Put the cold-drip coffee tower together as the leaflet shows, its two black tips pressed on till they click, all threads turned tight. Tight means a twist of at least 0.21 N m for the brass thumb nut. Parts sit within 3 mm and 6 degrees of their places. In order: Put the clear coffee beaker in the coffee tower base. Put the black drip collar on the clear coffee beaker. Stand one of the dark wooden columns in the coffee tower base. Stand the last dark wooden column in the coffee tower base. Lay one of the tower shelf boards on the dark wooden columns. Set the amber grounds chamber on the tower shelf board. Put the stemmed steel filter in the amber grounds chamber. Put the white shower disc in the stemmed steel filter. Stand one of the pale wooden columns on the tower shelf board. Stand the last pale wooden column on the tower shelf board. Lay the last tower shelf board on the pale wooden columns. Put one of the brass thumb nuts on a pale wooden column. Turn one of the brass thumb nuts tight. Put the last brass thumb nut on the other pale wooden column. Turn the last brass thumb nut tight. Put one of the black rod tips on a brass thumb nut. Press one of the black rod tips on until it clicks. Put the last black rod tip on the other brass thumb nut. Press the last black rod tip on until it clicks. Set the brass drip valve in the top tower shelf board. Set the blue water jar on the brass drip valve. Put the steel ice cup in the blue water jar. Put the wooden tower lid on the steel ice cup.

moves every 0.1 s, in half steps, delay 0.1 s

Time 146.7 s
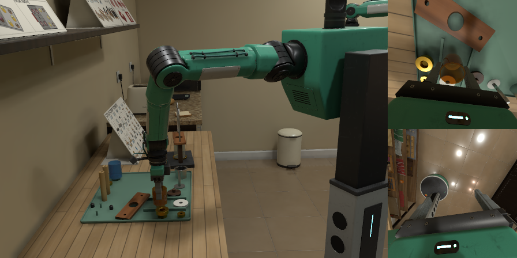C516 R690551721500600499590500544110e764493665 L464660580501600499501501600056e481531527

L501488498
L501482498
L502476500
L503466505
L506460515
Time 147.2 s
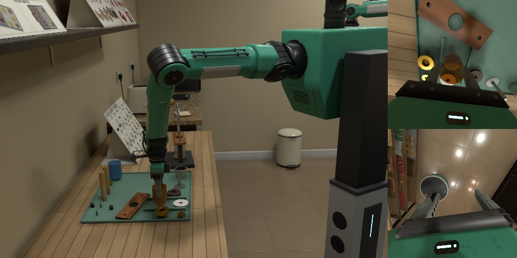C516 R690551721500600499590500544110e764493665 L464657579501600499501501600056e482529525

L513458534
L521458557
L526458578500498500500
L530456593
L534454601500498500500
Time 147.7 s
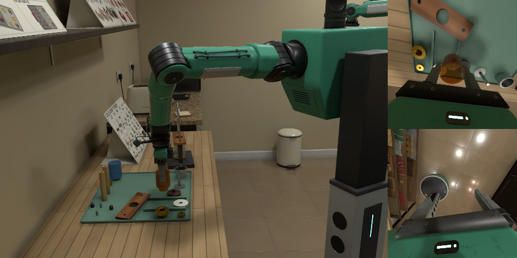C516 R690551721500600499590500544110e764493665 L468646592501600499500501600056e482529525

L535452605
L535452605502498500500
L535452605502496500500
L536452606500496500500
L536452606e473534581
